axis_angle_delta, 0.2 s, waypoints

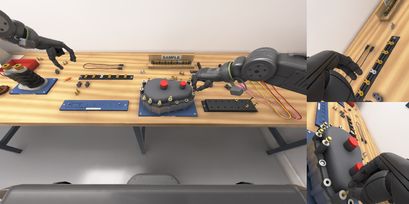R 456 -179 1009, 12 9 -99, 58 80 14, 0, tips 13 35 104, 20 43 105, 5 48 106, -8 36 47, -18 35 43. L 543 361 1071, 0 -1 -100, -92 39 0, 46, tips 13 -10 104, 20 -69 105, 5 -68 105, -8 -34 55, -18 -33 50. Base. Head 0 53. Camera 128 0 1350, 60 0 -80, 0 -100 0

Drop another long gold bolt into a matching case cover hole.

right position: 0.0 0.0 -0.7; thumb: 0.1 0.9 -0.3; index: -0.1 -0.4 -0.2; middle: 0.0 -0.7 -0.3; ring: 0.0 0.0 0.0; little: 0.0 -0.1 0.1
left gripper: 4.6; thumb: 0.0 0.0 0.0; index: 0.0 0.0 0.0; middle: 0.0 0.0 0.0; ring: 0.0 0.0 0.0; little: 0.0 0.0 0.0
